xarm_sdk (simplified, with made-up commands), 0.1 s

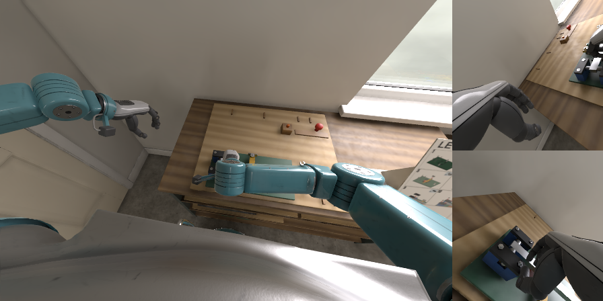R 365 41 77, 0 0 -100, 100 1 0, 5, tips 18 32 106, 18 62 108, 6 43 74. L 411 320 199, 0 0 -100, -94 34 0, 33, tips 15 -23 124, 23 -70 126, 7 -71 126. Base. Camera 130 11 589, 53 9 -85, 17 -99 0
right.set_servo_cartesian([364.9, 41.0, 76.7, 179.9, 0.0, 90.4])
right.set_gripper_position(45)
right.move_thumb(17.9, 32.4, 106.5)
right.move_index(18.1, 61.6, 107.6)
right.move_middle(6.0, 43.4, 74.4)
left.set_servo_cartesian([411.1, 320.3, 199.3, -179.8, 0.1, -109.9])
left.set_gripper_position(294)
left.move_thumb(15.1, -22.6, 124.4)
left.move_index(23.5, -70.4, 125.7)
left.move_middle(6.7, -71.3, 125.7)
base.move(0.0, 0.0, 0.0)

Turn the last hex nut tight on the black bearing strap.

right.set_servo_cartesian([361.5, 62.6, 77.2, 179.9, 0.0, 90.5])
right.set_gripper_position(43)
right.move_thumb(18.2, 32.1, 106.7)
right.move_index(17.8, 61.5, 107.9)
right.move_middle(5.7, 43.8, 74.1)
left.set_servo_cartesian([411.1, 320.6, 199.2, -179.8, 0.1, -109.9])
left.set_gripper_position(293)
left.move_thumb(15.0, -22.3, 124.4)
left.move_index(23.4, -70.4, 125.7)
left.move_middle(6.6, -71.5, 125.7)
base.move(0.0, 0.1, 0.0)
